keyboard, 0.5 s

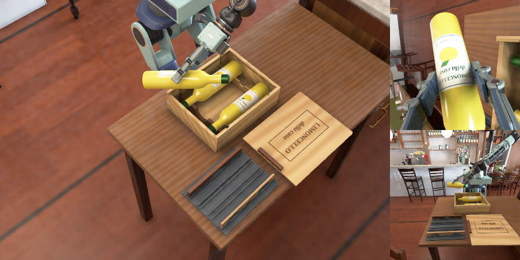R -35 1074 869, -64 60 -48, 26 76 60, 55. Base. Camera 1287, 0 85 53, 100 -1 0

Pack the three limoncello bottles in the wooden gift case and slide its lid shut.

> d36 r3 w8 i12 q12 j11 x10
